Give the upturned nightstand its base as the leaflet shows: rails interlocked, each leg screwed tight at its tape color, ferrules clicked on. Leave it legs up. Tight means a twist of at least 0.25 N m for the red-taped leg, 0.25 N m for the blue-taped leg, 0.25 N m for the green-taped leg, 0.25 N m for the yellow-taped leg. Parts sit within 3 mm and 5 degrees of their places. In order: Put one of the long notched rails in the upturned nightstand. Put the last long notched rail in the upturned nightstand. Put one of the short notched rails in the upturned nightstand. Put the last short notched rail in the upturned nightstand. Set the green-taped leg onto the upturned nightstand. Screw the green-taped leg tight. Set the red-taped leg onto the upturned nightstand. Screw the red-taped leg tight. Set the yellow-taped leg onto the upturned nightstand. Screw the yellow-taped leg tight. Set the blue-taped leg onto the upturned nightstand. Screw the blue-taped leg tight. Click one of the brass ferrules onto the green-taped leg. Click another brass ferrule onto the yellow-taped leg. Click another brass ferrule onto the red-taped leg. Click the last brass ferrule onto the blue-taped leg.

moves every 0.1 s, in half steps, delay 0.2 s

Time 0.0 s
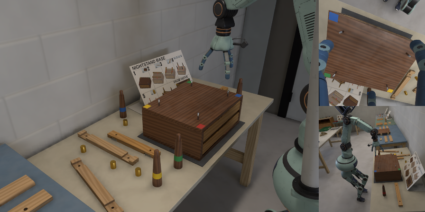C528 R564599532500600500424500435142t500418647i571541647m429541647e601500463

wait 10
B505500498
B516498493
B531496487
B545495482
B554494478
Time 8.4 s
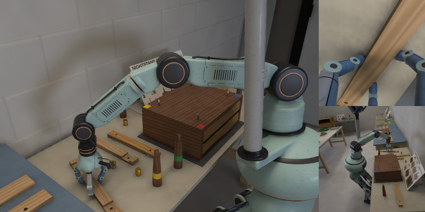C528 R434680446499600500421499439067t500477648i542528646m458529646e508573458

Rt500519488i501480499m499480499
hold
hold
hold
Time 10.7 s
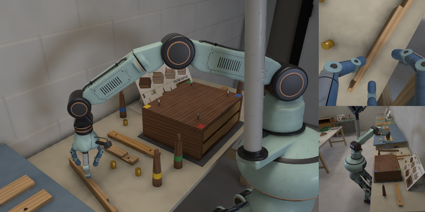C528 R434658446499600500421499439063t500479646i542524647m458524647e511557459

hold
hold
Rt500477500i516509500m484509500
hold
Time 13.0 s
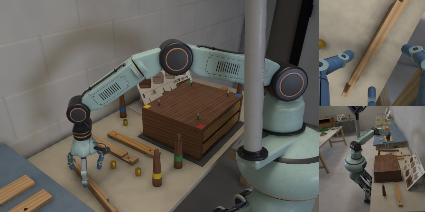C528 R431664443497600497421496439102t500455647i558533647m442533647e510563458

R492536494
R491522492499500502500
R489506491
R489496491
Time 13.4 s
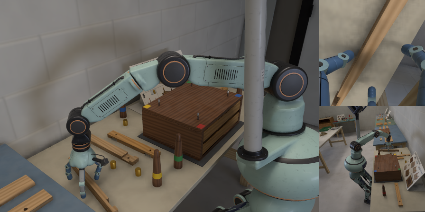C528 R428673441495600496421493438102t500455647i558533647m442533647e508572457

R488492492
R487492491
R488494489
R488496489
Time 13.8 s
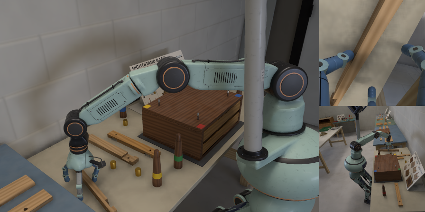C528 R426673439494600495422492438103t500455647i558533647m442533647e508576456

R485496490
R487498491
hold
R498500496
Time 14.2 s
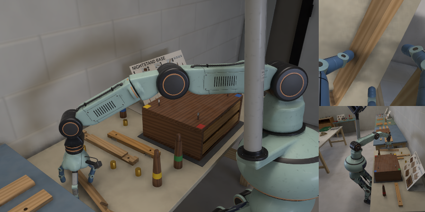C528 R423672437494600495422492438103t500455647i558533647m442533647e508581454

hold
R500500500
R502500504
R512502511503502495500
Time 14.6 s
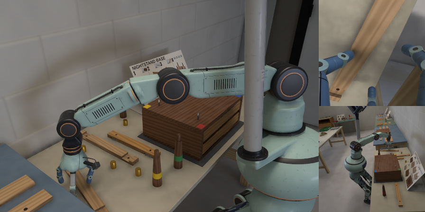C528 R422672436494600495422492438103t500455647i558533647m442533647e508584453

R519506518507502493500
R521520516507502493500
R516530513503502495500
R508534506502502497500
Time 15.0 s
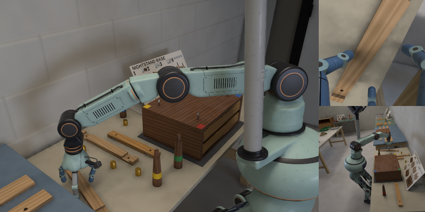C528 R425673438497600498421496439103t500455647i558533647m442533647e508582453

R503528502
R500516500
hold
hold
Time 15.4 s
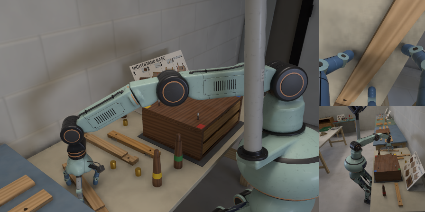C528 R427679440499600500420499440103t500455647i558533647m442533647e508586453

hold
Rt500521500i485491500m515491500
Rt500523500
Rt500521500
Rt500512499i494497500
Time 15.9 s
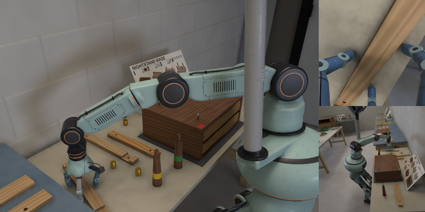C528 R427680440499600500420499440097t500459647i556532647m444532647e508587453

Rt500515497i495497500m505496500
Rt500519493i494495499m507494499
Rt500521491i492492499m509490499
Rt500521489i492488498m510486498
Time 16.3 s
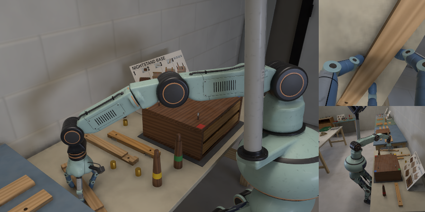C528 R427680440499600500420499440070t500476648i544527647m456528647e508587453

Rt500520489i491483498m511482498
Rt500520488i491479497m511478497
hold
hold
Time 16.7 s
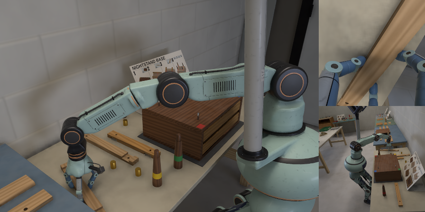C528 R427680440499600500420499440067t500479647i543529646m457529646e508587453

R500478500
R500452500
R500422500
R500406500
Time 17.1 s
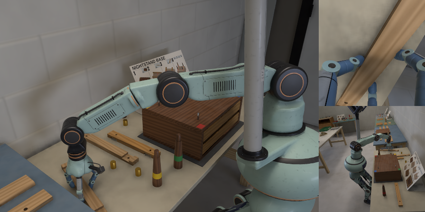C528 R427678440499600500420499440066t500476647i543526646m458526646e508586453

R500418500
R503446499
R500470500
hold
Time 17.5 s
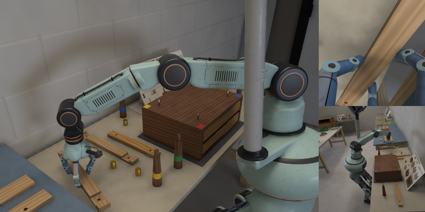C528 R427661440499600500420499440066t500476647i543525646m458526646e508572454

hold
hold
R500478500
R502452501
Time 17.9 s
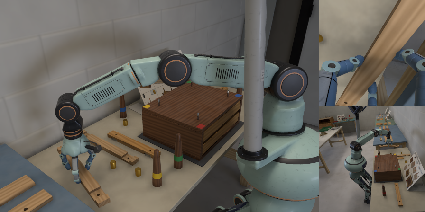C528 R427658440499600500420499440066t500476647i543525646m458526646e509569454

R503422502
R507406504500502500500
R523400513500506500500
R541408525500512500500
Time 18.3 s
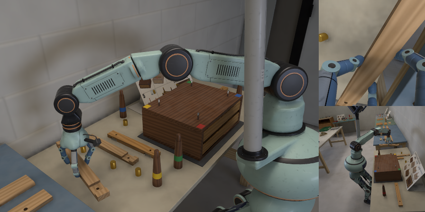C528 R427649440499600500420499440066t500476647i543525646m458526646e510563455

R563430542500518500500
R579456551499522497500
R588476556499524497500
R592488557499526497500
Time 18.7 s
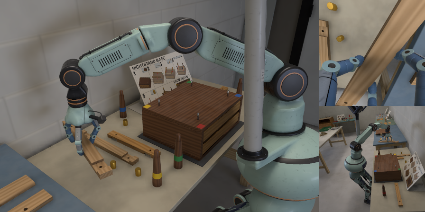C528 R435630446498600500415498447066t500476647i543525646m458526646e518542460

R593494559501526498500
R591496558501526498500
R593496559499526497500
R591496558498526499500
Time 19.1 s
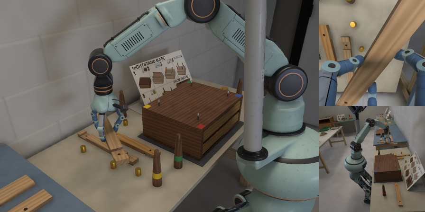C528 R454627458498600500407499463066t500476647i543525646m458526646e531523468

R592494557500524500500
R592494557501524498500
R589496557501526498500
R591496558501526498500
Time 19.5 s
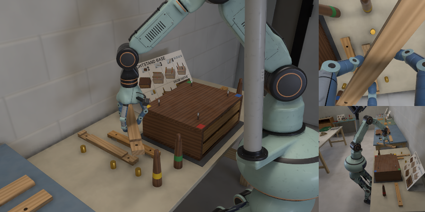C528 R474626471498600500402498482066t500476647i543525646m458526646e544511475

R591496558499526497500
R591496558499526497500
R589496557501526498500
R592496557501526498500
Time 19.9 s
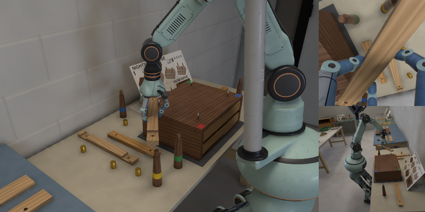C528 R494626484498600500400498501066t500476647i543525646m458526646e558504481

R590496556501524498500
R589494557501526498500
R591494558501526498500
R591496558501526498500
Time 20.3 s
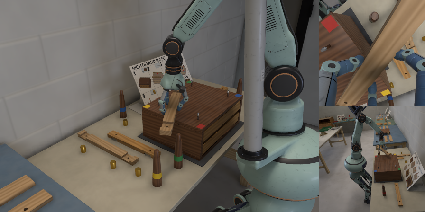C528 R513625497498600500402498520066t500476647i543525646m458526646e571498483

R589496557501526498500
R588496559501526498500
R588496559501524498500
R591496558499524497500
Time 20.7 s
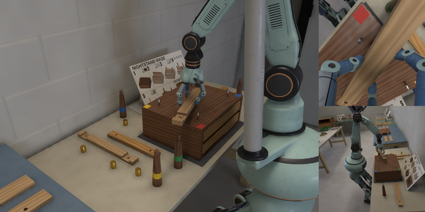C528 R533624509498600500408498539066t500476647i543525646m458526646e582495483

R589496557499526497500
R581498554501524498500
R558512539501516498500
R532524521501508498500
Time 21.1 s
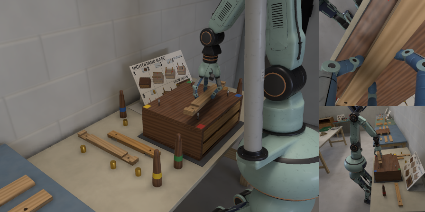C528 R552624522499600500417499556066t500476647i543525646m458526646e589494481

R511518509
hold
R500498500501500498500
hold
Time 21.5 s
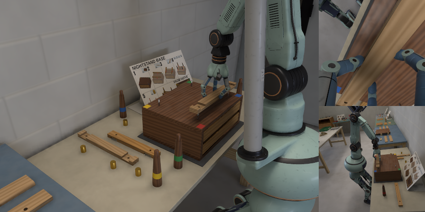C528 R561627528499600500422499563066t500476647i543525646m458526646e588494484

R499500502
hold
R499504502
R500510500503500499500
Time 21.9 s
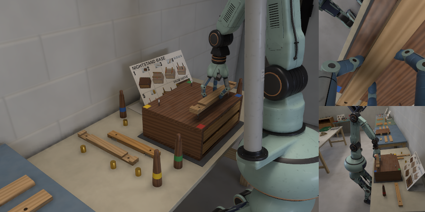C528 R561627528499600500422499563066t500476647i543525646m458526646e588494484

R500514500
R499512502
R499506502
hold
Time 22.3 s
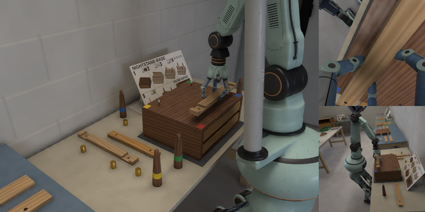C528 R560629528500600501422499562066t500476647i543525646m458526646e587495486

hold
hold
R500502500
R501506498501502498500
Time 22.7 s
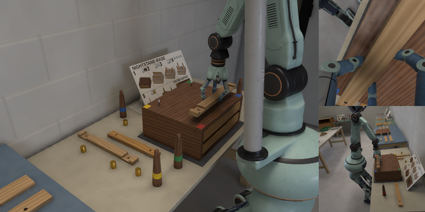C528 R560630528500600501422499563066t500476647i543525646m458526646e586495487

R501510498
R500508500500500500500
R500504500
hold
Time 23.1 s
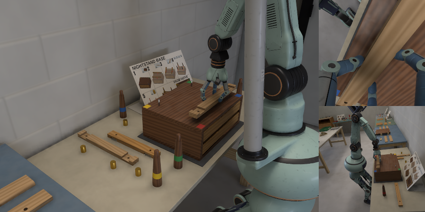C528 R560632528500600502422499563066t500476647i543525646m458526646e585496488

hold
R500510500
R500522500
R500528500
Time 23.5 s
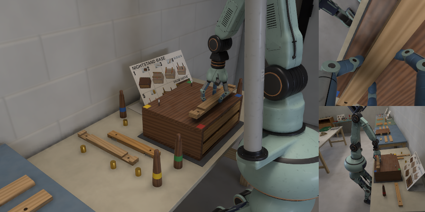C528 R560632528500600502422499563066t500476647i543525646m458526646e585496488

R500524500
R501518503
R499514504
hold
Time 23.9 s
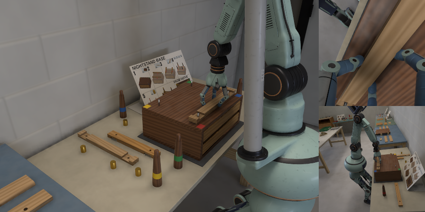C528 R560638528500600501422499563066t500476647i543525646m458526646e582498493

hold
Rt500490500i509506500m490506500
Rt500478499i518511499m481511499
Ri523513497m477513497
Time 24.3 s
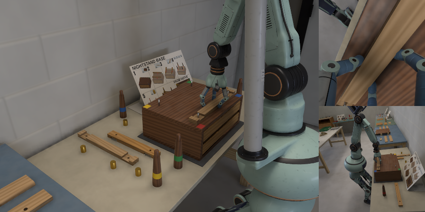C528 R560639528500600502422499563066t500475647i543525646m458525646e581499495

R502502501t500476498i519511497m481511497
Rt500492500i505503500m495502500
R500500500t500501501i497498502m503498502
Rt500506501i493496502m506496502
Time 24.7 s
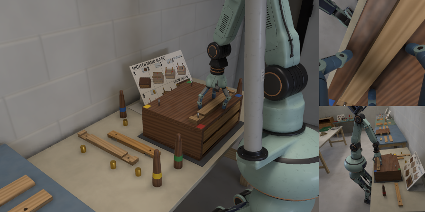C528 R560640529500600502422499563117t500450646i564537644m436538645e581499495

Rt500505500m505497501
Ri497498501
Rt500501500
hold
hold
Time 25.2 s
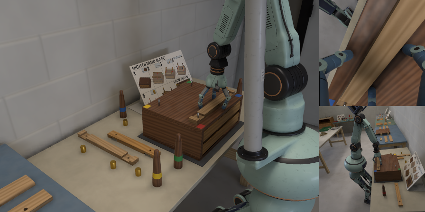C528 R560640529500600502422499563105t500454646i558534646m441534646e581499495

R500478500
R496452499500502500500
R474434495500510500500
R448430492500518500500
R417456490500528500500
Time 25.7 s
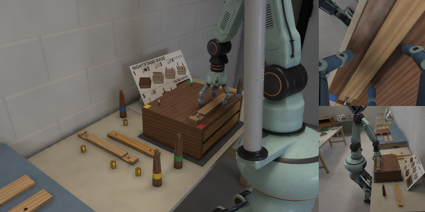C528 R560635529500600502423499564104t500454646i558534647m442534646e583497491

R398490487499536502500
R387512485499540502500
R387516485499540502500
R389516483499540502500
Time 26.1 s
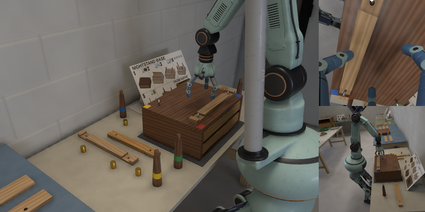C528 R544625526500600502437499578104t500454646i558534647m442534646e583496486

R389516483498540503500
R387516482499540504500
R389516483501540503500
R387516485501540503500
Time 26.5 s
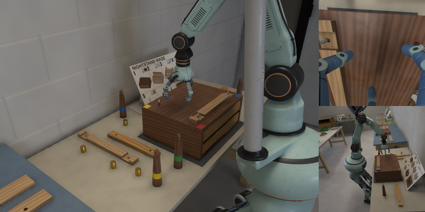C528 R520628522501600501463499593104t500454646i558534647m442534646e570501491

R387518485498540503500
R389518483498540503500
R389516483501540503500
R389516483501540503500
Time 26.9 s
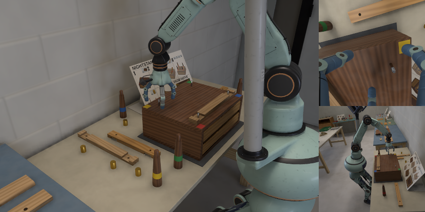C528 R496631518500600501491499600104t500454646i558534647m442534646e555509494

R386516484501540503500
R387516485501540503500
R390518484501540503500
R390524484499540502500
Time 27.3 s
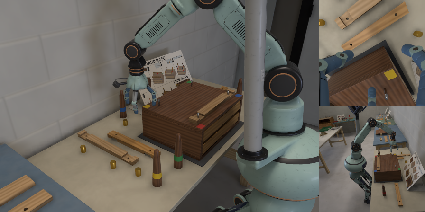C528 R472634514500600501521499598104t500454646i558534647m442534646e539521493

R395532485499538502500
R408554487501532503500
R421576488501528503500
R450592493501518503500
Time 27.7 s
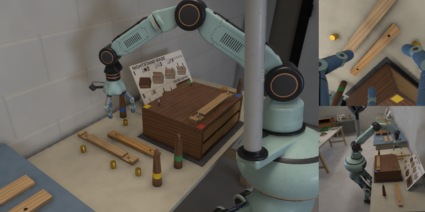C528 R449638511500600500549499587104t500454646i558534647m442534646e525538492

R473600497501510503500
R490586501
R499562502
R502532501
